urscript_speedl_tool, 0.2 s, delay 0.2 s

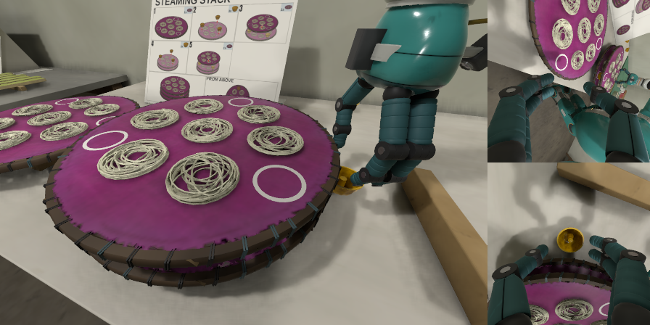R 145 133 187, 0 100 0, 1 0 -100, 62, tips 0 -40 145, 12 39 147, -12 39 146. L -542 42 208, 69 70 15, 69 -71 15, 45, tips 0 31 146, 12 -30 147, -12 -30 147. Base. Head 0 38. Camera 974, 0 62 79, 100 0 0

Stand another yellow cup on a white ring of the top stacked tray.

speedl(in_tool([0.000, 0.004, 0.062, 0.00, 0.00, 0.00]), a=5) # right
rq_move(167) # right
set_thumb([0.000, 0.061, 0.000]) # right
set_index([0.000, -0.062, 0.000]) # right
set_middle([0.000, -0.062, 0.000]) # right
speedl(in_tool([0.000, 0.000, 0.000, 0.00, 0.00, 0.00]), a=5) # left
rq_move(164) # left
set_thumb([0.000, 0.000, 0.000]) # left
set_index([0.000, 0.000, 0.000]) # left
set_middle([0.000, 0.000, 0.000]) # left
set_base([0.000, 0.000, 0.00])
set_head([0.00, 0.00])
